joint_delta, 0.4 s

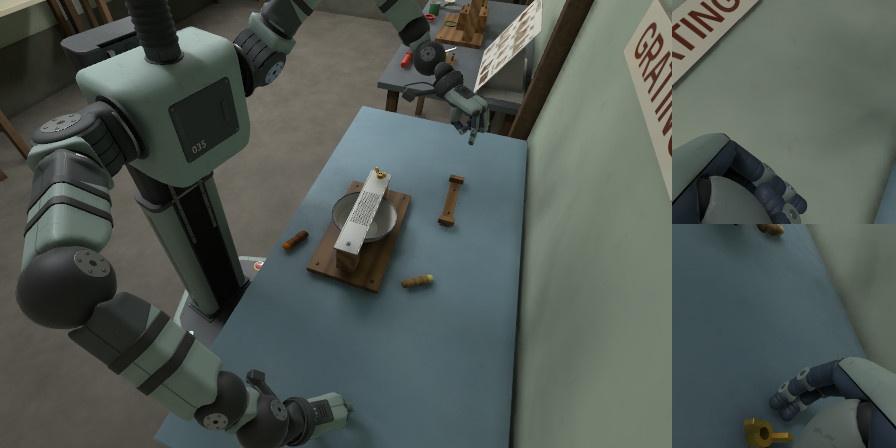R joints 100 34 30 69 -1 -28 -85, 587 -238 20, -2 0 -100, 55 84 -1, 37, tips 13 14 105, 20 63 105, 5 64 105, -8 34 56. L joints 154 27 -27 109 -37 7 -45, 560 350 269, 40 -10 -91, -88 24 -42, 0, tips 18 -37 67, 14 -40 104, 6 -36 62, -8 -34 55. Torso joints 740. Base. Camera 696 -377 751, -37 55 -75, 82 57 1

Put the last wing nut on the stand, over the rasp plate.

R499500498502499505498499t500500500i500500500m500499500r500500500 Lt500500500i500499501m500500501r500500500
